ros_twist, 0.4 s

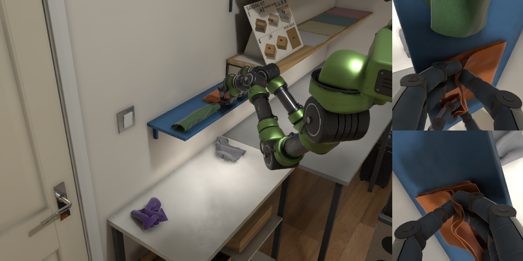R 725 -296 356, 55 -3 -84, -80 27 -54, 0, tips 0 -7 146, 12 4 148, -12 5 148. L 712 -202 361, 52 -24 -82, 84 1 54, 0, tips 0 8 146, 12 -4 148, -12 -4 148. Camera -189 1071 1093, 55 -67 -50, -76 -64 1

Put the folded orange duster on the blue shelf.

right_twist: {linear: {x: -0.014, y: 0.000, z: 0.011}, angular: {x: 0.00, y: 0.00, z: 0.00}}
right_gripper: {position: 0.000}
right_thumb: {thumb_x: 0.000, thumb_y: -0.036, thumb_z: 0.015}
right_index: {index_x: 0.000, index_y: 0.033, index_z: 0.010}
right_middle: {middle_x: 0.000, middle_y: 0.038, middle_z: 0.011}
left_twist: {linear: {x: -0.014, y: 0.000, z: 0.011}, angular: {x: 0.00, y: 0.00, z: 0.00}}
left_gripper: {position: 0.000}
left_thumb: {thumb_x: 0.000, thumb_y: 0.021, thumb_z: 0.006}
left_index: {index_x: 0.000, index_y: -0.027, index_z: 0.006}
left_middle: {middle_x: 0.000, middle_y: -0.027, middle_z: 0.006}
